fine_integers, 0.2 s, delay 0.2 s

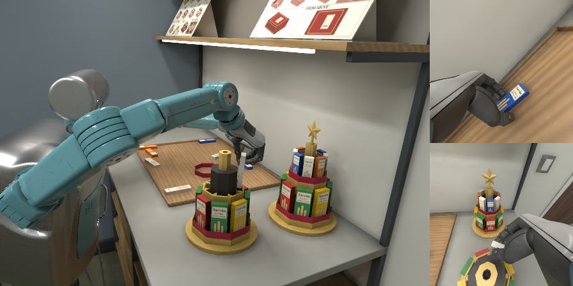R 629 -62 256, -12 50 -86, 96 -16 -23, 10, tips 15 34 124, 21 58 126, 4 60 126. L 714 475 20, 0 0 -100, -95 -32 0, 43, tips 15 -18 125, 21 -76 126, 4 -75 125. Base. Camera 511 -876 568, 4 95 -32, 100 -3 3
62885,-6210,25603,-20608,-16442,-3084,1011,1498,3383,12407,2119,5777,12579,380,6010,12553,71420,47486,1998,-25468,18372,28,4261,1461,-1801,12454,2096,-7583,12568,391,-7540,12523,0,0,0

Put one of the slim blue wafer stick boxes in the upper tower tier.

62705,-6245,24429,-20590,-16479,-3249,0,1499,4283,12207,2086,5055,12298,398,5665,12423,71416,47489,1977,-25472,18374,37,2455,1536,-2768,12457,2094,-6538,12573,394,-6643,12524,-3,10,2
